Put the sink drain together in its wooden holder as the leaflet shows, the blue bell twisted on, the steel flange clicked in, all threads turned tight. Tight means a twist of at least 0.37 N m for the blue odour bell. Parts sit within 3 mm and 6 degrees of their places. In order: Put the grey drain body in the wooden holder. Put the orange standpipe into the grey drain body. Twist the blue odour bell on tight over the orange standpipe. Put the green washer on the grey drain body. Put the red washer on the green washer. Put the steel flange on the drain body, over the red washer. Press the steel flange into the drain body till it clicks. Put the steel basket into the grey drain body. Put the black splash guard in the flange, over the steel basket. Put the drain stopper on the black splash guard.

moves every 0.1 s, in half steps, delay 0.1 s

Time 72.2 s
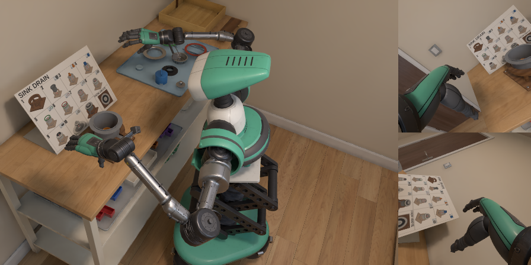C546 R447739605420559512444434449096t515488623i521587625m504612625r487607622l472605602e577740637 L431744448471594518581534452096t515512623i521394624m504394625r487393622l472396602e525747387

Re491526504
Re493522503
Re490520502
Re490520502
R499498498502500499500
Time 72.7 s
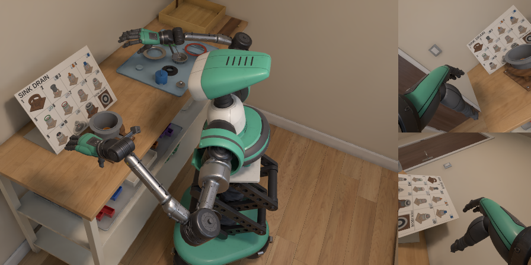C546 R447739605420559512444434450096t515488623i521587625m504612625r487607622l472605602e575746638 L431744448471594518581534452096t515512623i521394624m504394625r487393622l472396602e525747387

Re491518504
hold
Re494520501 Le498500501
hold
hold
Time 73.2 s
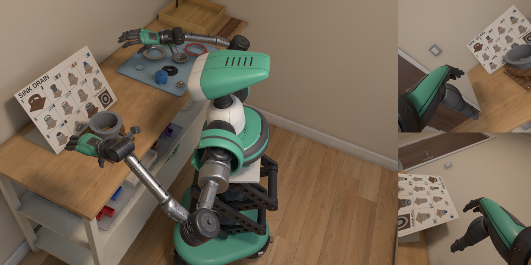C546 R447739604420559512444435449096t515488623i521587625m504612625r487607622l472605602e574750639 L431744448471594518581534452096t515512623i521394624m504394625r487393622l472396602e525747387

hold
hold
R508498507497502493500t500505501i500499500m500493500r500499500l500499501
R516498515496506487500t500512501i500493500m500487500r500493500l500495503
R526498523492508479500t499516501i500488500m500484500r500488500l500491505
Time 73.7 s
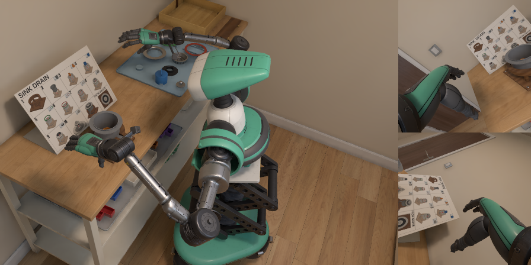C546 R447739605421560512443435450095t516489623i521587625m504611625r487607622l472604602e574751639 L431744448471594518581534452096t515512623i521394624m504394625r487393622l472396602e525747387

R533502528490510474500t499514500i500488500m500487500r500489500
R540510532488512470500t500513500i500495500m500487500r500489500l500491504
R541518534489512468500t500513500i500497500m500488500r500489500l500490503
R541528536488512466500t500514500m500488500r500489500l500489502
R541540536486512467500m500488500r500489500l500489501
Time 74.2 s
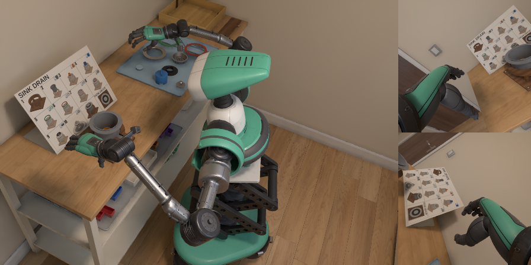C546 R456742612438577513425446461056t515511624i521575625m504588625r487589622l472591609e577751638 L431744448471594518581534452096t515512623i521394624m504394625r487393622l472396602e525747387

R540556537486514467500t500502500m500489500r500488500l500489500
R540568537486514467500t500502500m499495500r500495500l500496500e520512495
R540574537486514467500t500497500r500495500l500496500
R541572536485512469500t501509499i500494499m500499500
R541574536486512467500t500501500i500499500m500498500l500499500
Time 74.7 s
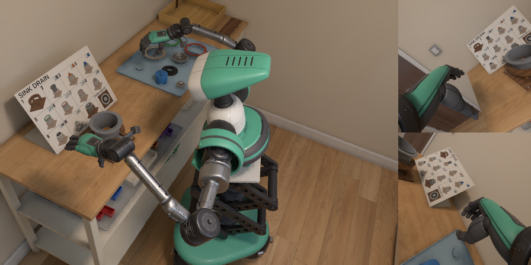C546 R467757621463593508409466476040t515519624i521573625m504575625r487576622l472578609e582753637 L431744448471594518581534452096t515512623i521394624m504394625r487393622l472396602e525747387

R540572537486512467500t500508499i500496500l500499500
R536570534487512468500t500497500i500503500
R533564531489512472500
R527550525491510477500t500496501i500503500
R519534517493506486500
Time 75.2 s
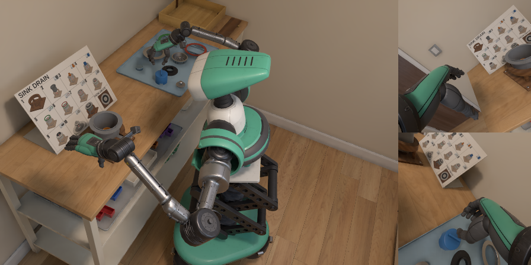C546 R477775629490599499401490488036t515522624i521572625m504573625r487574622l472576609e586753635 L431744448471594518581534452096t515512623i521394624m504394625r487393622l472396602e525747387

R511518508497502493500
R504506503
hold
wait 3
R499498498
hold
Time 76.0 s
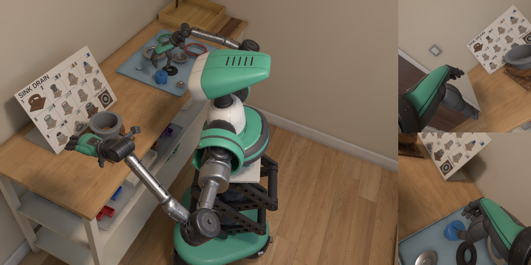C546 R480780632497600496400496491038t515520625i521573625m504573625r487574622l472576609e586752635 L431744448471594518581534452096t515512623i521394624m504394625r487393622l472396602e525747387

hold
hold
R499516503t500506500i500496500m500496500r500494500l500496500e500510500
R500534504500502500500e505508497
R500548504t500506500i500496500m500495500r500494500l500496500
R502552504t500505500i500496500m500495500r500494500l500495500
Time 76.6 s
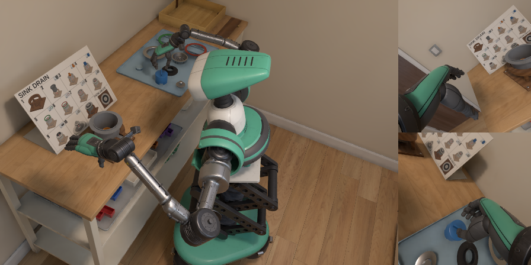C546 R480783632497600496400496491031t515524625i521570625m504570625r487569622l472573609e587754635 L431744448471594518581534452096t515512623i521394624m504394625r487393622l472396602e525747387

R501544502t500505500i500496500r500494500l500495500
R501532502t500505500i500496500m500495500r500494500l500494500
R500516500t500504500i500496500m500495500r500494499l501494500
Rt500505500i500496500m500495500r500494499l501494500
Rt500505500i500496500m500495500r500494500l500494500
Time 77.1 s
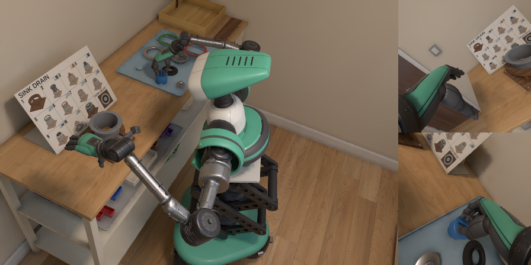C546 R480792632497600496400496492018t515531625i521564625m504563625r487560622l472565610e588753634 L431744448471594518581534452096t515512623i521394624m504394625r487393622l472396602e525747387

Rt500506499i500496500m500495500r500495500l500494500
Rt500507499i500496500m500495500r500495500l500494500
Rt500506499i500495500m500495500r500499500l500494500
Ri500495500m500495500
Rt499500500i500495500m500495500
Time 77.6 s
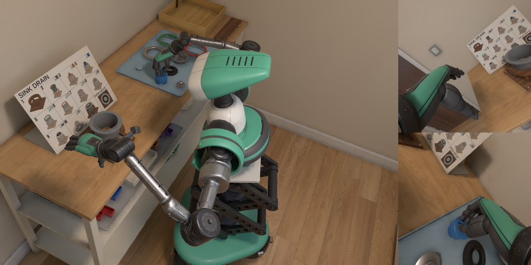C546 R480792632497600496400497492006t515536625i521558625m504556625r487554622l472555610e588753634 L431744448471594518581534452096t515512623i521394624m504394625r487393622l472396602e525747387

Ri500495500m500500499
Rt500503499i500499500m500499499r500499499l500497500
Rt501509498i500498499m500498499r500498499
R502500499t501513496i499497498m501496499
R500496500t501514496i499495498
